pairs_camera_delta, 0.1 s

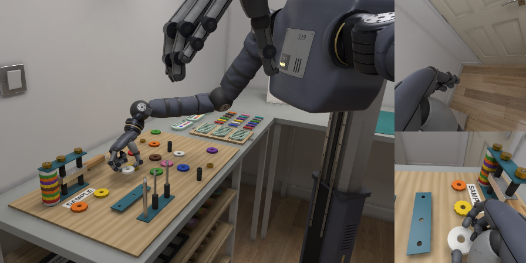R -228 131 1106, 25 97 -3, -79 18 -58, 24, tips 16 20 107, 16 74 108, 6 45 65, -10 41 58, -21 41 53. L 31 -74 378, -4 94 35, 95 -7 29, 96, tips 15 12 123, 21 -106 124, 4 -106 125, -13 -107 122, -28 -104 102. Camera 1423, 4 -94 -35

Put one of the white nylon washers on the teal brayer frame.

R: position x=+16 y=-8 z=-40 rotation rx=+0.2 ry=-8.7 rz=-3.8 grip=-15 thumb thumb_x=+0 thumb_y=+3 thumb_z=-1 index index_x=+0 index_y=-3 index_z=-1 middle middle_x=+0 middle_y=+0 middle_z=+0 ring ring_x=+0 ring_y=+0 ring_z=+0 little little_x=+1 little_y=-1 little_z=+0 | L: position x=+0 y=+0 z=+0
